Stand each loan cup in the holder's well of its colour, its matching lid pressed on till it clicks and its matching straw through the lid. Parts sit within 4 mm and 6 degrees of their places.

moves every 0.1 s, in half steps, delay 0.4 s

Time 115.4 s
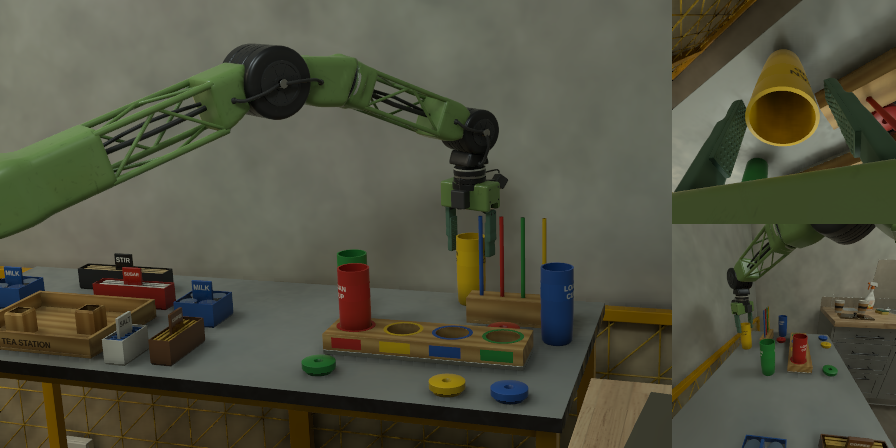C514 R559642752500600500576500435077e465544694

hold
hold
hold
R500480500
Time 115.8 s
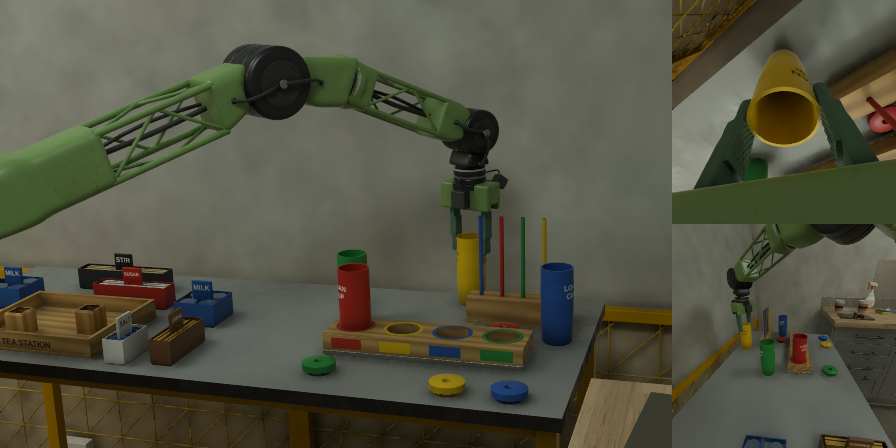C514 R559642752500600500576500435056e465544694

R498456499
R497426497
R495410492500502500500
R484406475500506500500
R474412456500510500500
R462432437500514500500
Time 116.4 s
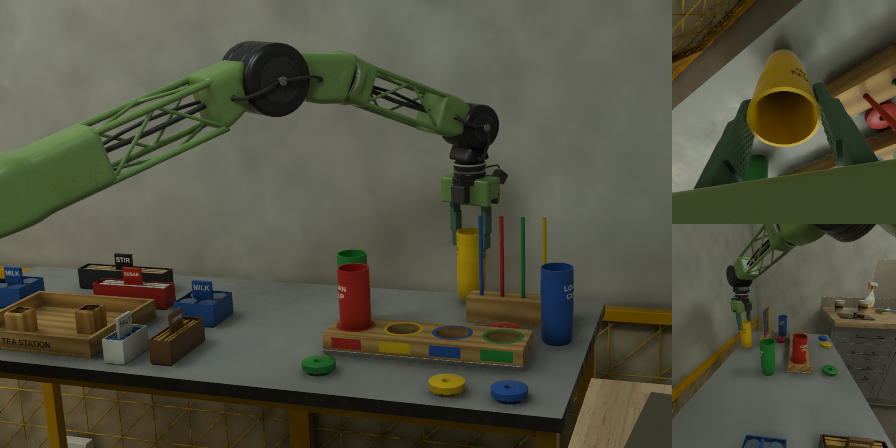C514 R558636752500600500576500435056e464539693

R453458425499514502500
R446480416499514502500
R446494411499514502500
R446504411499514502500
